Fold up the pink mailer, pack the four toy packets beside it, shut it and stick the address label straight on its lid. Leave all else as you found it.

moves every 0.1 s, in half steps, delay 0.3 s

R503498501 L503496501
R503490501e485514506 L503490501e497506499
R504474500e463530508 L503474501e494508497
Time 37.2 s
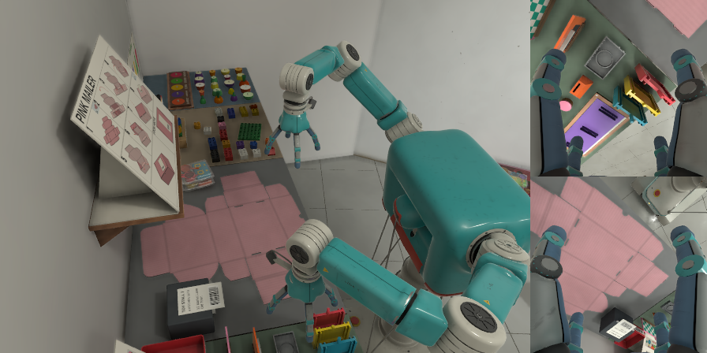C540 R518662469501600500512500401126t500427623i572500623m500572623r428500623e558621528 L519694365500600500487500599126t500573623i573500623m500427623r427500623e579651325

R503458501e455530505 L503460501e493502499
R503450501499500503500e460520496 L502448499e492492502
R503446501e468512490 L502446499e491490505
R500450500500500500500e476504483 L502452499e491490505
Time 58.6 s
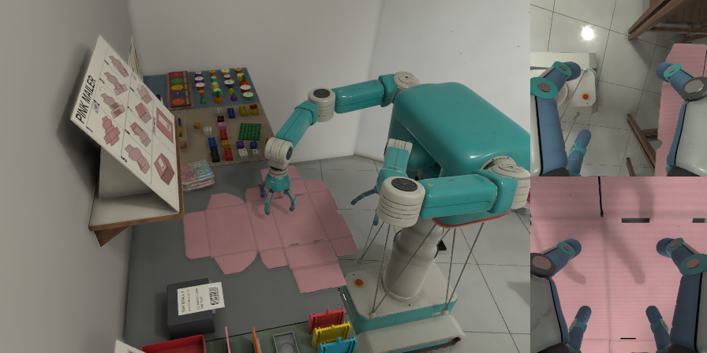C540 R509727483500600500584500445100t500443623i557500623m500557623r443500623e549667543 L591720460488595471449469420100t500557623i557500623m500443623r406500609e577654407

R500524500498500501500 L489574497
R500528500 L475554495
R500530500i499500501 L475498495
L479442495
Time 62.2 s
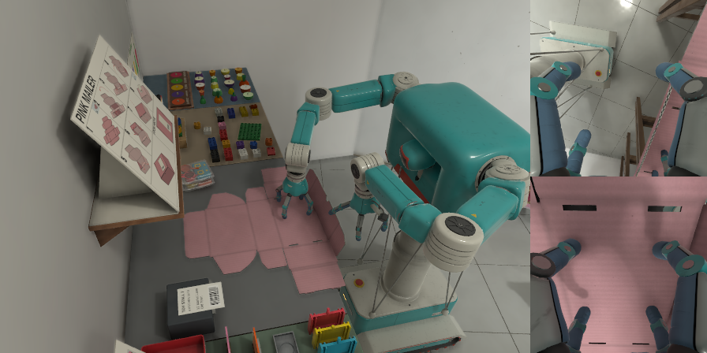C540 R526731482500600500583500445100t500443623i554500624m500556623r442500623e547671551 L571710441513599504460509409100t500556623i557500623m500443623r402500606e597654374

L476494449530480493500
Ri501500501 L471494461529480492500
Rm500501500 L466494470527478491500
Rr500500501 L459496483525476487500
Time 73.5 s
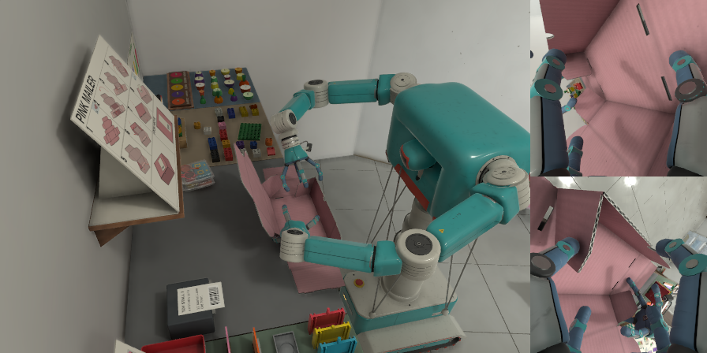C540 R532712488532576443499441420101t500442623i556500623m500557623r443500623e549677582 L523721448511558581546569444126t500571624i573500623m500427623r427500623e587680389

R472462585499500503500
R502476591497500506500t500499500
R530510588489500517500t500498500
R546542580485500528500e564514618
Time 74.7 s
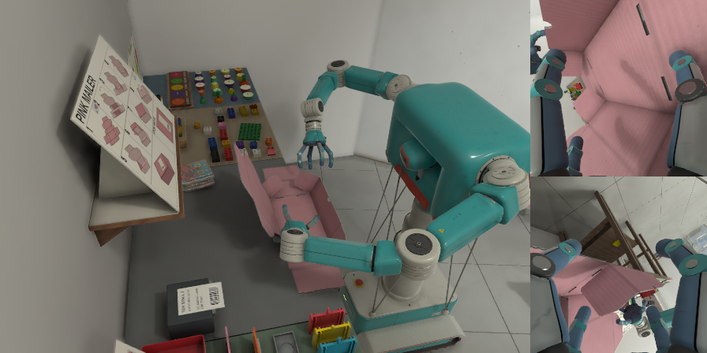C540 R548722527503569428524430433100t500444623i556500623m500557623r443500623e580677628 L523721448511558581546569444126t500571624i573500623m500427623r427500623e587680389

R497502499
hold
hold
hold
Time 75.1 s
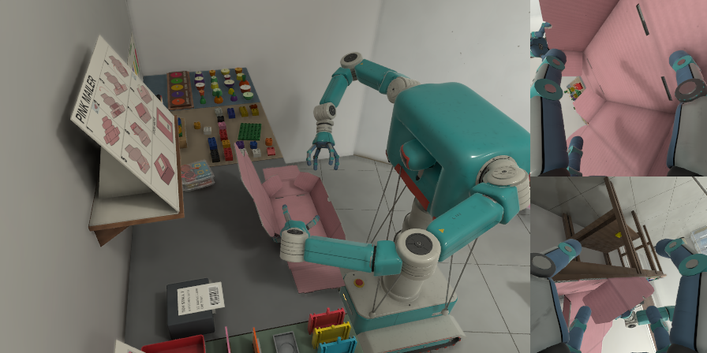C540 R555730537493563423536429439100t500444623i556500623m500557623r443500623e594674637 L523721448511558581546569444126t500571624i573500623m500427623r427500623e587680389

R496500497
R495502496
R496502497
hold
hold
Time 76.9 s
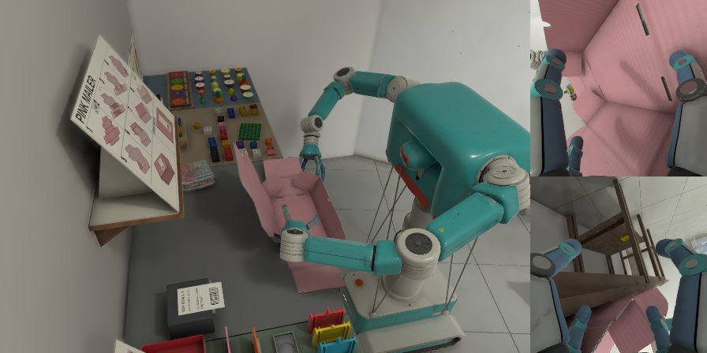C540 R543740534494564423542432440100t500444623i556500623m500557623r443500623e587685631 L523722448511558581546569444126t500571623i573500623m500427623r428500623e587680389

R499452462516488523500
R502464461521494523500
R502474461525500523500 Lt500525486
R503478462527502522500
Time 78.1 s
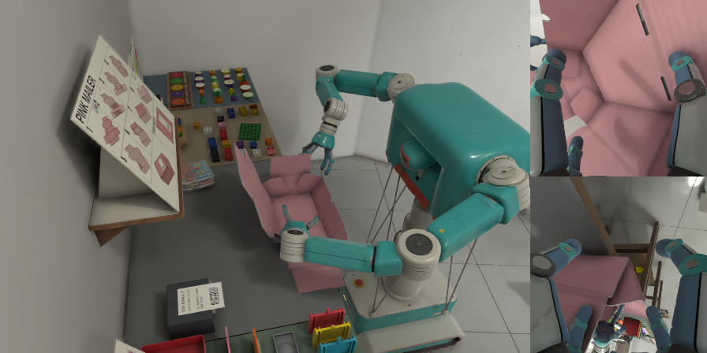C540 R544716517466585460568493427100t500444623i556500623m500557623r445500623e562676611 L523722448510558581546569445126t500570624i573500623m500427623r426500623e587680388

R502498483526506520500r497500500 Lr507500502
R501500484515504512500
R495500487 L508536498505502509500t500526484
R486500487501502497500r498500500 L513534500503504519500
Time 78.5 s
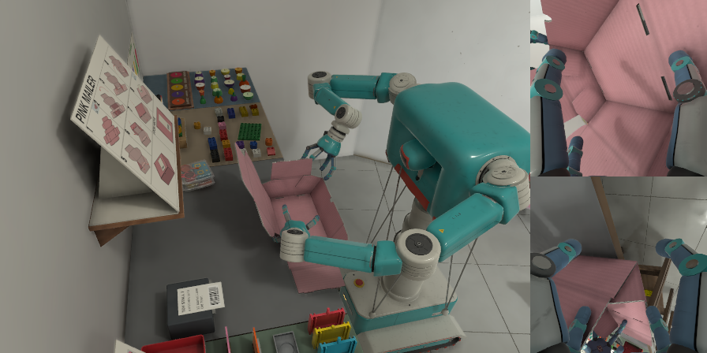C540 R544716515450584480563519425100t500444623i556500623m500557623r443500623e553676595 L523721448511558581546569444126t500571624i573500623m500427623r427500623e587680388

R477500487497504495500r498500500 L521534501501504529500r505500502e532516458
R472498485496504493500m500501500 L523532501500504534500t500526485
R472500485495504491500 L524532503498504535500t500526486
R472500485496504493500 L524532503500504534500t500526486
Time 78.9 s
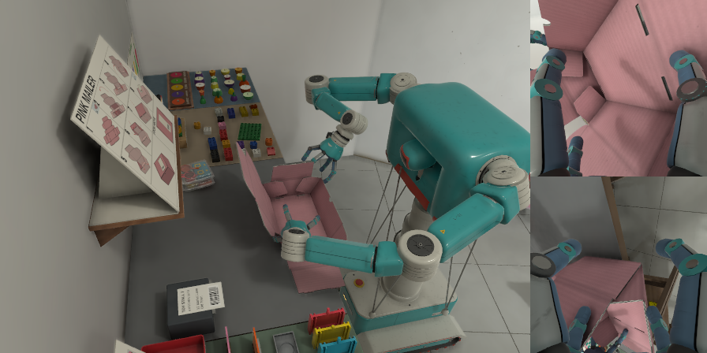C540 R543716512446583487560528425100t500444623i556500623m500556623r443500623e550676587 L523721448509559581543571444126t500571623i573500623m500427623r428500623e588680387

R475500486496502493500 L524532503501504533500t500526486
R481500490 L517534502503504523500
Rr495500500 L510534502r509500504
R495502494499500498500r494500499
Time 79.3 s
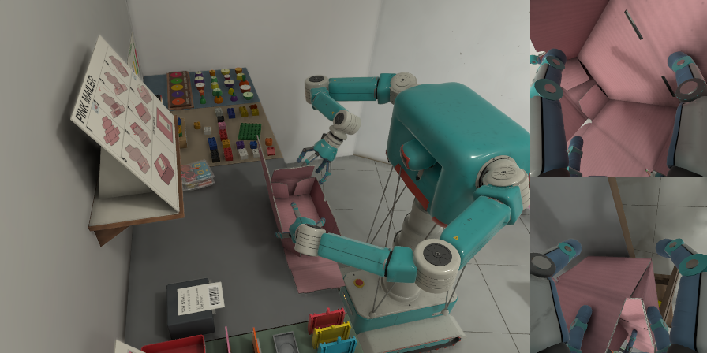C540 R538715510449585487558523422100t500444623i556500623m500557623r445500623e550676587 L527721449497563578527575440126t500569624i573500623m500427623r426500622e594677378

Lr509500504
R493502495502498499500r493500499
R488502495507486501500m500499500 L508534503505506509500r510500504
R483502493514474502500r493500499 L511534503504506512500
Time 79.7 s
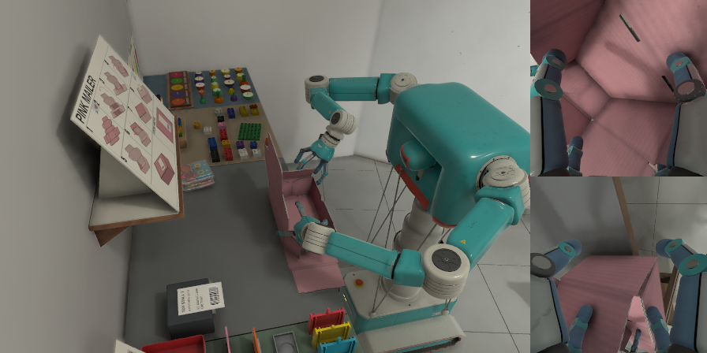C540 R537715509450585486558521422100t500443623i556500623m500557623r445500623e550676587 L528721449492563577521577439126t500569624i573500623m500427623r426500622e596677375

R481504494520470503500r493500499 Lt500528484
R482508491519470502500
R486520473510480488500m500498501r494500500 Lt500529483
R491532457505492475500m500497501 Lt500530483
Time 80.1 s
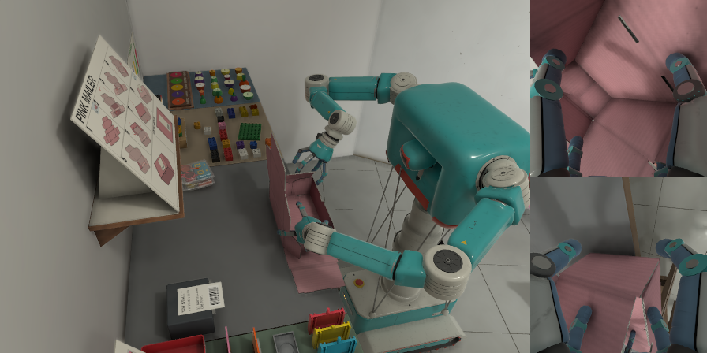C540 R535715508450585486565526429101t500443623i556500623m500558623r444500623e550674587 L529721448490564577519577439126t500568625i573500623m500427623r427500623e597677374

R493542461508498467500r497500500 Lr510500503
R492544475510500463500m500497501r501500500
R490542494513502464500
R491538505517502468500r504500501
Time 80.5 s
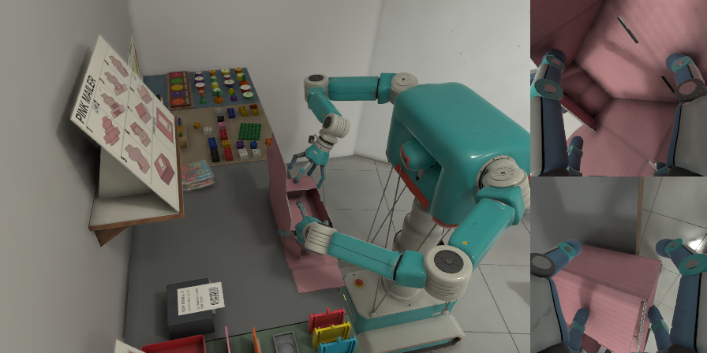C540 R533719503458590486577526441101t500444623i556500623m500558623r438500623e549674582 L529721448490563577518577439126t500568624i573500623m500427623r427500623e597677374

R498536513524504476500r505500501 Lr508500503
R504530516527504483500m500496500r506500501
R510522520528504492500r507500501 Lt500530482r507500503
R511514521522504500500m500501499r507500501
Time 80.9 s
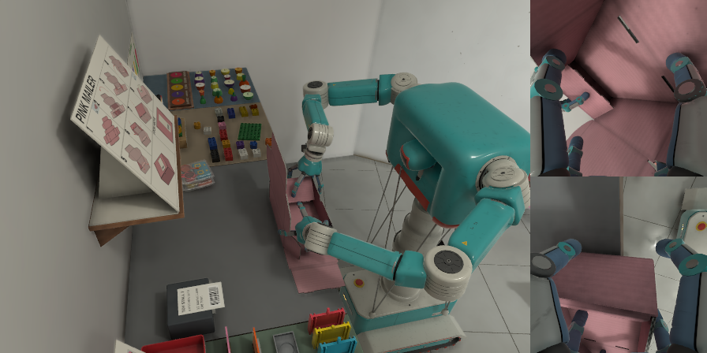C540 R533727501482598495581512443101t500443623i556500623m500558623r437500622e548677575 L529721448490563577518577439126t500568624i573500623m500427623r428500623e597677374

R506504524512502501500r508500502
R498494526m500502500 Lt500530483
R493488526502500499500r508500502 Lt500529484r508500503
R492486524r511500501 Lt500529485
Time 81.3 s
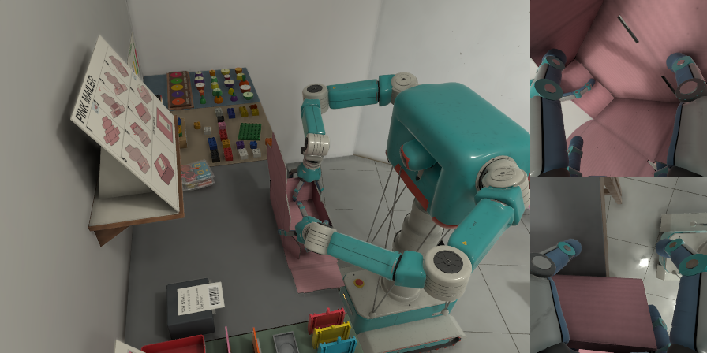C540 R535732505489598514580517443098t500443623i556500623m500554623r440500622e547677570 L529721449490563577518577439126t500568623i573500623m500427623r427500623e597677374

R491488522499504503500r514500501 Lt500529485
R493492517496504505500r517500502 Lt500529485
R497504504487504509500r520500502
R502512490480502513500r522500502 Lt500531483
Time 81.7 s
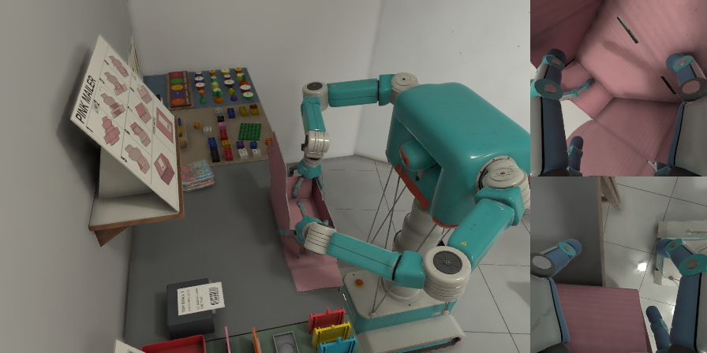C540 R535730509489598515582517445100t500443623i556500623m500557623r434500622e547675573 L529721449490563577517578439126t500567624i573500623m500427623r427500623e597678374

R502508490484502508500r522500501
Rr517500500
L506532495t500531482
Rr512500500
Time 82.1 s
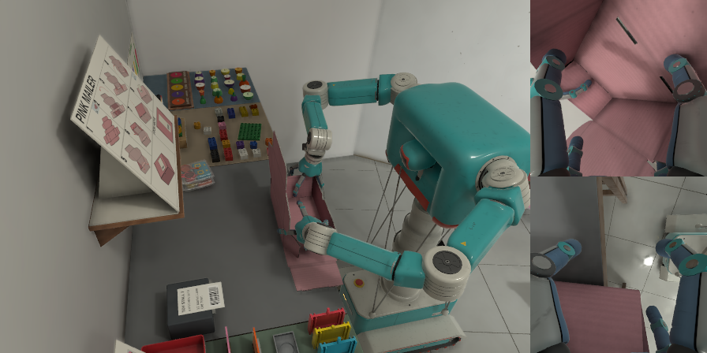C540 R535731509484598507581517444100t500443623i556500623m500557623r441500623e548677577 L529721450491563577517578439126t500566625i573500623m500427623r427500623e597678374

Rr509500500 Lr508500502
Rr515500500 Lt500532481
hold
Lr506500502
Rr515500500
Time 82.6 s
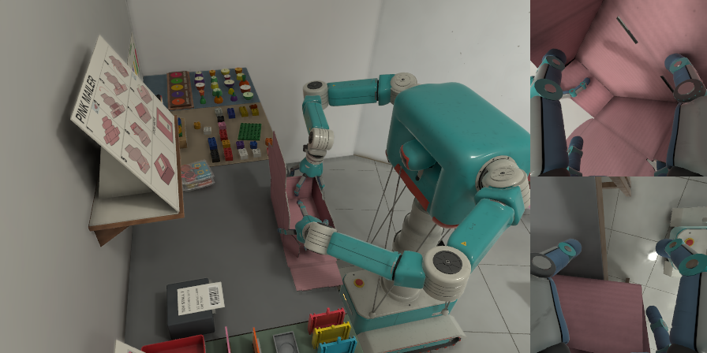C540 R535732508482598504580517443100t500443623i556500623m500557623r447500623e548678578 L529721450490562578517578439126t500567625i573500623m500427623r428500623e597678374

Lr505500502
hold
Lt500531483
Lr505500502
hold
Lr504500503
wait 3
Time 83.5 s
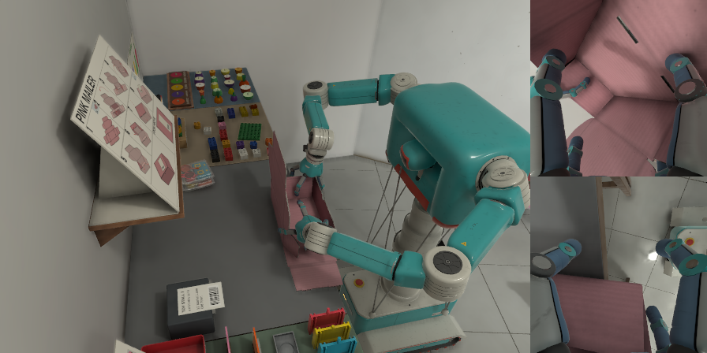C540 R535732508482598504580517443100t500443623i556500623m500557623r448500623e548678578 L529721450490562578516578440126t500567624i573500623m500427623r428500623e597678374

R499502498497502504500
R497506495494500505500 Lr508500503
R496506493494500505500 Lr509500503
R496506493492500506500r512500500
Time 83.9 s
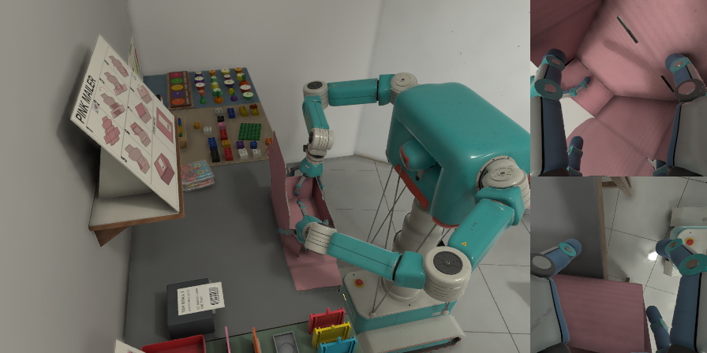C540 R535732508482598504580517443100t500443623i556500623m500557623r448500623e548678578 L529721450490562578516578440126t500567624i573500623m500427623r425500623e597678374

R497508490492498506500r511500500 Lr508500502
R497510490494498505500r510500499
R496512493r510500499 Lr507500502
R494514497498500501500r510500499 Lt500532481
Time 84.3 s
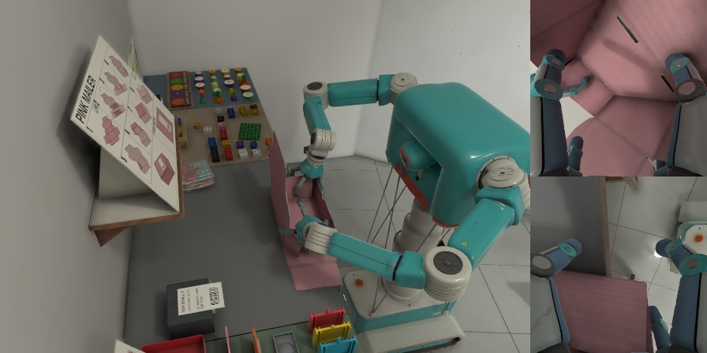C540 R535733506477597499580518442100t500443623i556500623m500557623r455500624e549679579 L529721450490562578516578440126t500567624i573500623m500427623r427500623e597678374

R493518499r510500499
R494520501501502502500r510500499
R492526502501502502500 Lr505500502
R492532502
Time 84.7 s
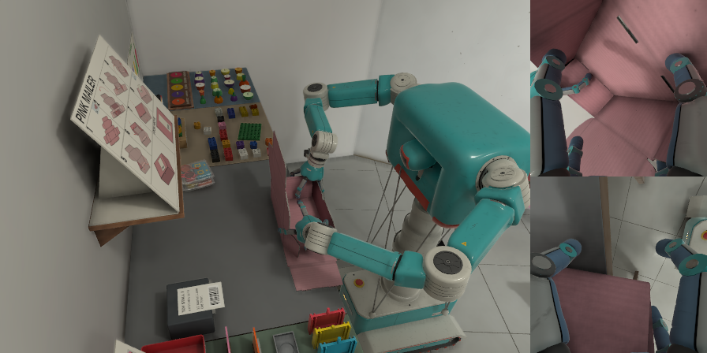C540 R534735505475597495580518442100t500443623i556500623m500557623r462500623e549681579 L529721450490562578516578440126t500567624i573500623m500427623r428500623e597678374

R491534505
hold
hold
R498524505506504499500r474500499
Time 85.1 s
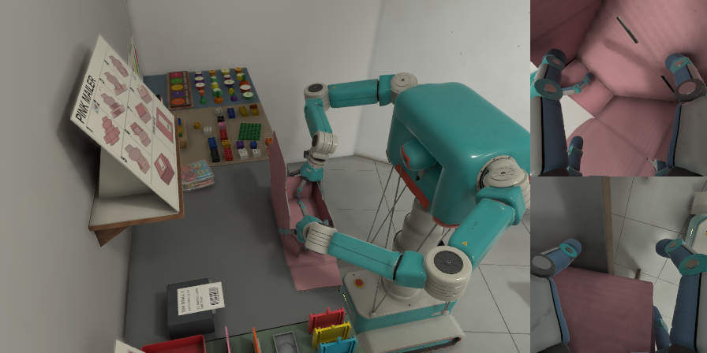C540 R534735504473596493580518442100t500443623i556500623m500557623r465500623e549681580 L529721450490562578516578440126t500567624i573500623m500427623r428500623e597678374

R505514506506506499500r470500498
R509504504504506500500r469500497
R510494502504504498500r481500496 Lr505500503
R508490503511504494500
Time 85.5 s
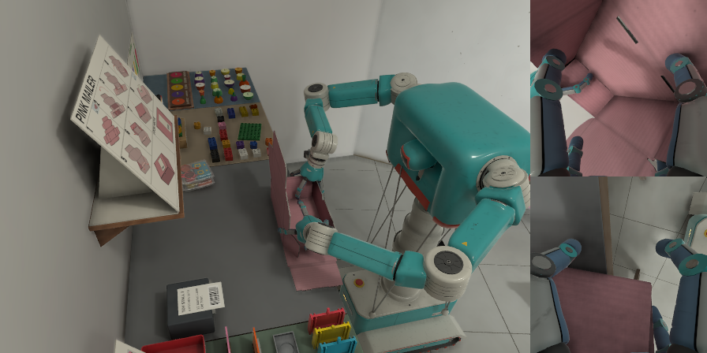C540 R535735504474596494579518442100t500443623i556500623m500557623r455500624e549681580 L529721450490562578516578440126t500567624i573500623m500427623r428500623e597678374

R503490505517504489500r497500499 Lt500533480
R498492505520504487500r503500501
R497492508520504487500r507500502
R496490513516502487500r509500503 Lr508500503
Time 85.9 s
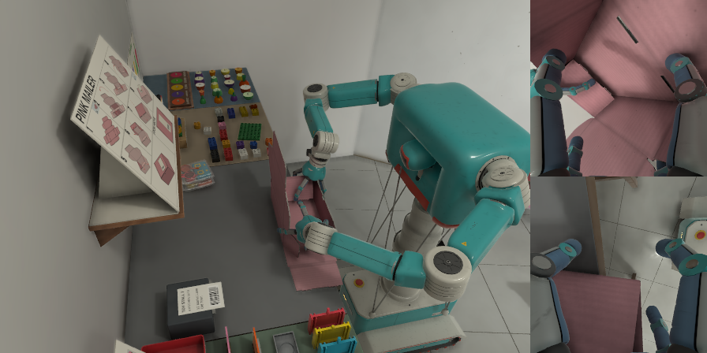C540 R537734506478598501578518440100t500444623i556500623m500557623r429500620e549680578 L529721450490562578516578440126t500567624i573500623m500427623r426500623e597678374

R496490518512502489500r511500503
R495490521r512500503 Lt500532481r509500503
R495490521r512500502 Lr508500502
R495490521r513500502 Lr508500502
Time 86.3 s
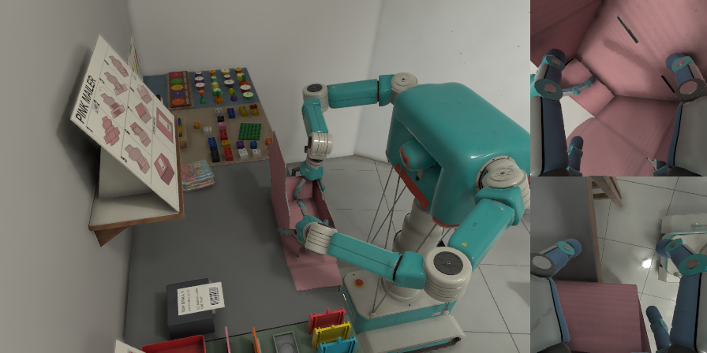C540 R537732509488598514579518441100t500443623i556500623m500557623r432500621e548678573 L529721450490562578516578440126t500568624i573500623m500427623r426500623e598678374

R491490522r517500502 Lt500532482
R491490522r520500503e501486520
R493492522r522500503 Lr506500502
Rr524500502 Lr505500502
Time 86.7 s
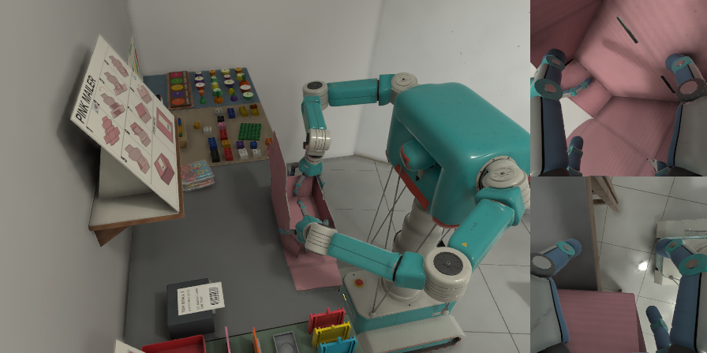C540 R537730512490598515580517442100t500443623i556500623m500557623r432500621e548676575 L529721450490562578516579440126t500567624i573500623m500427623r428500623e598678374

R495494512r525500502
Rr527500501
R494496510r528500501
Rr529500501 Lt500534480r505500503
